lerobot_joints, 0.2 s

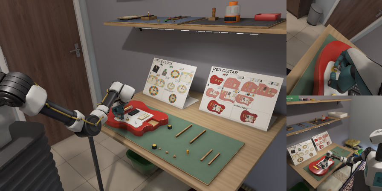R joints 33 22 77 52 -89 -59, 556 -286 832, 0 -2 -100, 53 85 -1, 7, tips 18 31 107, 18 63 108, 7 43 74, -10 40 66, -22 39 59. Torso joints 348. Base. Camera -517 -793 1504, 87 27 -41, 27 -96 -8
{"j1.pos": 32.7, "j2.pos": 21.8, "j3.pos": 76.5, "j4.pos": 52.2, "j5.pos": -88.7, "j6.pos": -58.8, "grip.pos": 7, "thumb_x.pos": 17.7, "thumb_y.pos": 31.2, "thumb_z.pos": 106.5, "index_x.pos": 17.7, "index_y.pos": 63.2, "index_z.pos": 107.7, "middle_x.pos": 6.5, "middle_y.pos": 43.0, "middle_z.pos": 74.0, "ring_x.pos": -9.7, "ring_y.pos": 40.3, "ring_z.pos": 66.0, "little_x.pos": -21.6, "little_y.pos": 39.1, "little_z.pos": 59.2, "t1.pos": 348.4, "forward.pos": 0.0, "left.pos": 0.0, "turn_left.pos": 0.0}

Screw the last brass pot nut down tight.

{"j1.pos": 40.6, "j2.pos": 20.7, "j3.pos": 64.6, "j4.pos": 54.3, "j5.pos": -98.0, "j6.pos": -77.7, "grip.pos": 3, "thumb_x.pos": 17.7, "thumb_y.pos": 33.7, "thumb_z.pos": 106.5, "index_x.pos": 18.2, "index_y.pos": 61.5, "index_z.pos": 107.8, "middle_x.pos": 6.5, "middle_y.pos": 43.1, "middle_z.pos": 73.7, "ring_x.pos": -9.7, "ring_y.pos": 40.4, "ring_z.pos": 65.8, "little_x.pos": -21.2, "little_y.pos": 38.9, "little_z.pos": 58.7, "t1.pos": 348.3, "forward.pos": -0.1, "left.pos": -0.1, "turn_left.pos": 0.0}
